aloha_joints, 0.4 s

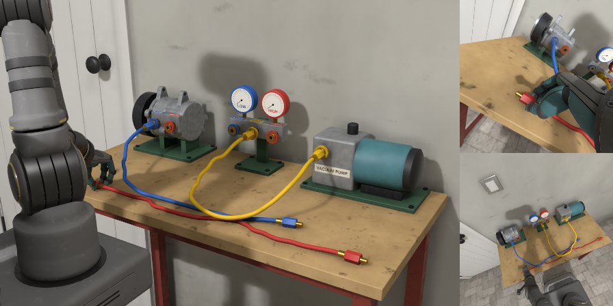R joints -67 8 -19 145 -111 27 163, 351 221 15, 14 21 -97, 99 -9 12, 10, tips 13 27 104, 17 51 106, 3 49 105. Torso joints 486. Base. Camera -439 -690 513, 77 53 -35, 56 -83 -2
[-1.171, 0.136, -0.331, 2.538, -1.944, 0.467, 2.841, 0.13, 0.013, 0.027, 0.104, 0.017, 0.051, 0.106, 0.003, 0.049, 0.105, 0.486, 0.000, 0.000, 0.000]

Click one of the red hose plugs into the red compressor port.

[-1.146, -0.014, -0.357, 2.450, -1.515, 0.446, 2.307, 0.00, 0.015, 0.051, 0.094, 0.016, 0.031, 0.098, 0.004, 0.040, 0.101, 0.486, 0.000, 0.000, 0.000]
